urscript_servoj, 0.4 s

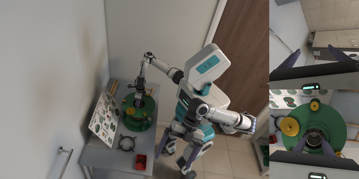R joints 107 70 -103 125 97 -89 -83, 361 -296 206, 0 0 -100, -68 -73 0, 62. L joints 156 26 -132 60 -66 93 -108, 551 342 618, 48 28 -83, -76 60 -24, 128. Torso joints 390. Base. Camera 878 569 1398, -33 -62 -71, -90 44 4
servoj([1.8733, 1.2279, -1.8047, 2.1791, 1.6855, -1.5552, -1.4486]) # right
rq_move(131) # right
servoj([2.7190, 0.4521, -2.2996, 1.0474, -1.1586, 1.6297, -1.8797]) # left
rq_move(0) # left
set_torso([0.390])
set_base([0.000, 0.000, 0.0000])

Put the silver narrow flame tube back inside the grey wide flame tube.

servoj([1.8427, 1.2273, -1.8473, 2.1847, 1.6353, -1.5019, -1.4453]) # right
rq_move(150) # right
servoj([2.7187, 0.4509, -2.2991, 1.0444, -1.1581, 1.6313, -1.8816]) # left
